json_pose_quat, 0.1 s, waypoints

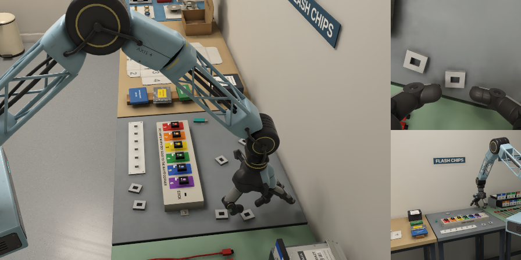R 753 -229 41, 0 0 -100, 99 -13 0, 39, tips 0 -32 158, 30 125 157, 0 30 160, -30 124 157. Camera 258 -768 899, 39 68 -62, 87 -49 1
{"arm": {"position": [0.753, -0.229, 0.041], "rotation": [0.002, -0.752, -0.659, 0.000], "gripper": 0.039, "thumb": [0.000, -0.032, 0.158], "index": [0.030, 0.125, 0.157], "middle": [0.000, 0.030, 0.160], "ring": [-0.030, 0.124, 0.157]}}

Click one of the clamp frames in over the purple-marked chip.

{"arm": {"position": [0.753, -0.228, 0.017], "rotation": [0.001, -0.752, -0.659, 0.001], "thumb": [0.000, -0.031, 0.158], "index": [0.030, 0.124, 0.158]}}
